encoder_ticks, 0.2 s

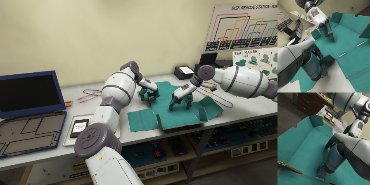R joints 116 36 -80 87 104 -64 -39, 803 -35 22, 1 0 -100, 11 99 0, 57, tips 21 4 153, 20 109 154, 8 54 91. L joints 113 28 -67 58 105 -83 -65, 908 123 26, 0 0 -100, 3 100 0, 3, tips 24 -39 133, 27 -71 136, 8 -54 93. Torso joints 284. Base. Camera 249 325 586, 80 -16 -58, -21 -98 -2
3373,2459,1143,3033,3234,1321,1605,57,21,4,153,20,109,154,8,54,91,3338,2361,1290,2705,3238,1107,1308,3,24,-39,133,27,-71,136,8,-54,93,284,0,0,2048

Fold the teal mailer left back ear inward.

3365,2448,1124,3019,3216,1319,1605,56,21,6,154,21,111,155,9,54,91,3338,2359,1290,2700,3235,1113,1312,0,24,-43,134,28,-66,136,8,-54,93,283,0,0,2048
